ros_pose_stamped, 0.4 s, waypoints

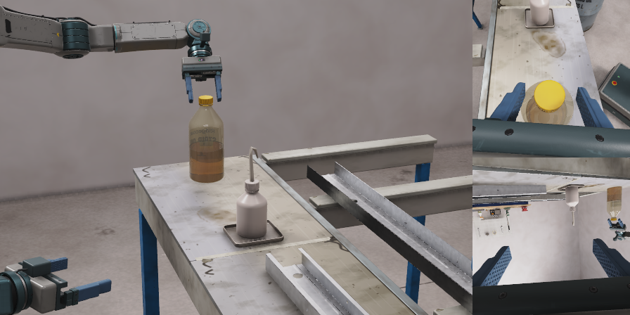R 710 -134 1112, 26 95 -17, -96 27 0, 110. L 471 764 1176, 41 -57 -71, -81 -58 0, 68. Camera 1484 -1106 1771, -41 84 -34, 90 44 0
right_pose: {position: {x: 0.7103, y: -0.1339, z: 1.1118}, orientation: {x: -0.464, y: 0.610, z: 0.389, w: 0.512}}
right_gripper: {position: 0.1100}
left_pose: {position: {x: 0.4715, y: 0.7636, z: 1.1761}, orientation: {x: 0.823, y: -0.421, z: 0.340, w: 0.174}}
left_gripper: {position: 0.0682}

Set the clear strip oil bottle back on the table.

right_pose: {position: {x: 0.7102, y: -0.1340, z: 1.1117}, orientation: {x: -0.464, y: 0.609, z: 0.389, w: 0.512}}
left_pose: {position: {x: 0.4495, y: 0.7945, z: 1.2354}, orientation: {x: 0.823, y: -0.421, z: 0.340, w: 0.173}}
